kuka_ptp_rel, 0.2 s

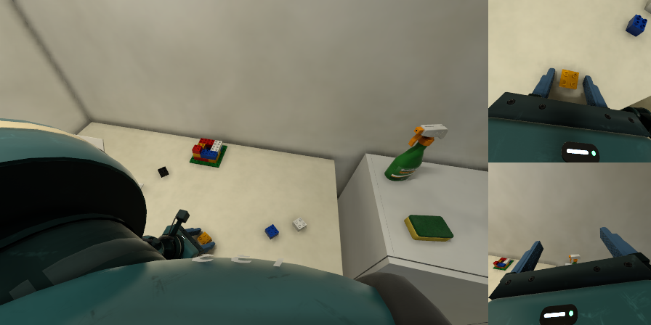R joints 49 63 -4 132 -113 61 11, 456 -237 1380, 89 45 -7, 45 -84 30, 110. L joints -15 69 -59 119 -39 -42 -81, 249 290 762, 64 -11 -76, -17 -99 0, 55. Torso joints 474. Base. Head 33 48. Camera 95 43 1400, 56 37 -74, 55 -84 0

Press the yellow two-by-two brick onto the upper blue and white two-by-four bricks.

L: PTP_REL {A1 0.03, A2 -0.13, A3 -0.02, A4 -0.11, A5 0.00, A6 0.01, A7 -0.06}
